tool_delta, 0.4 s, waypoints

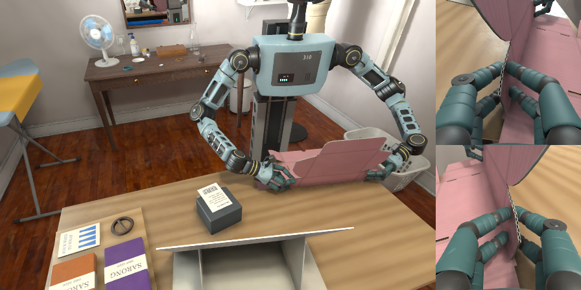R 258 695 699, 92 38 -11, -16 10 -98, 0, tips 19 -2 129, 19 10 132, -19 8 130, -19 -6 131. L 574 693 736, -87 38 -33, -39 -10 92, 0, tips 19 3 130, 19 -9 132, -19 -6 131, -19 7 130. Base. Camera 1520, -1 60 80, 100 2 0

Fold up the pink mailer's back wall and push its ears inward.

R496493498510506460500t500516491i500465476m500472482r500531479 L495508498490505540500t500481489i500536475m500530479r500471480 B500500500
